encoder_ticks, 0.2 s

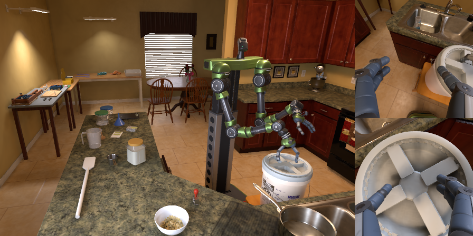R joints -24 17 101 -4 -70 144, 636 -52 1043, 36 -33 -87, -66 -75 1, 93, tips 0 -55 145, 12 55 147, -12 55 147. L joints 15 2 134 51 -94 80, 562 231 1163, 77 0 -64, 0 -100 1, 99, tips 0 59 146, 12 -58 147, -12 -58 147. Torso joints 720. Base. Camera 1522 -1389 1859, -82 45 -35, 48 88 1
1777,2237,3199,1999,1251,3681,93,0,-55,145,12,55,147,-12,55,147,2214,2072,3567,2625,984,2959,99,0,59,146,12,-58,147,-12,-58,147,720,0,0,2048

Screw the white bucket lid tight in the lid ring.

1896,2216,3233,2392,1134,3205,94,0,-55,145,12,55,147,-12,55,147,2214,2072,3566,2624,984,2959,100,0,59,146,12,-58,147,-12,-57,146,720,0,0,2048
